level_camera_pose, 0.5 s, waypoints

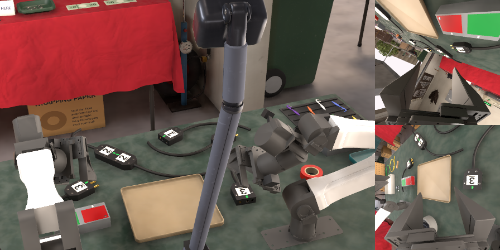R 119 813 1102, -65 69 33, 75 51 42, 75. L -258 823 1043, 36 56 74, -92 31 22, 75. Camera 1767, 0 54 84, 100 0 0
R530703525435569533575551542075 L435706511536556574408531522075

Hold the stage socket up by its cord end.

R529704528438570536578552534075 L436707511538558572408532523075
